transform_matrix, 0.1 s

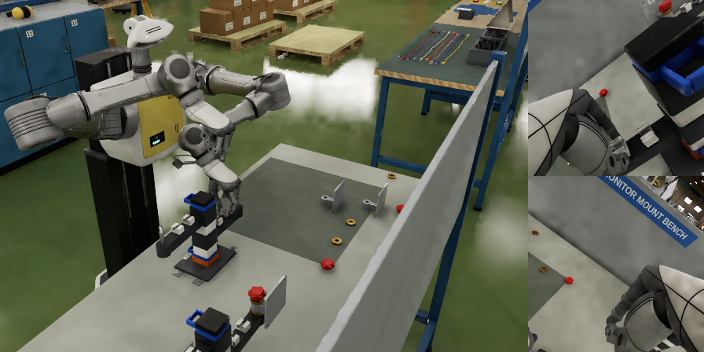R 565 -281 355, 0 0 -100, 100 1 0, 0, tips 17 41 129, 19 55 136, 7 49 65, -11 47 58. L 506 -183 120, 4 1 -100, -100 -4 -4, 9, tips 16 -34 134, 17 -69 135, 7 -49 68, -11 -47 60. Base. Camera 1229 -1190 940, -44 75 -50, 86 51 1
right matrix: -0.007 1.000 0.001 0.565 1.000 0.007 0.004 -0.281 0.004 0.001 -1.000 0.355; gripper: 0.000; thumb: 0.017 0.041 0.129; index: 0.019 0.055 0.136; middle: 0.007 0.049 0.065; ring: -0.011 0.047 0.058
left matrix: 0.037 -0.999 0.035 0.506 -0.999 -0.037 0.008 -0.183 -0.007 -0.036 -0.999 0.120; gripper: 0.009; thumb: 0.016 -0.034 0.134; index: 0.017 -0.069 0.135; middle: 0.007 -0.049 0.068; ring: -0.011 -0.047 0.060
base: 0.000 0.000 0.000

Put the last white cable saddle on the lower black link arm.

right matrix: -0.007 1.000 0.002 0.565 1.000 0.007 0.003 -0.281 0.003 0.002 -1.000 0.355; thumb: 0.021 0.062 0.121; index: 0.023 0.034 0.126; middle: 0.007 0.047 0.072; ring: -0.011 0.045 0.064
left matrix: 0.037 -0.999 0.035 0.506 -0.999 -0.037 0.007 -0.182 -0.006 -0.036 -0.999 0.115; gripper: 0.000; thumb: 0.018 -0.061 0.124; index: 0.021 -0.042 0.124; middle: 0.007 -0.048 0.068
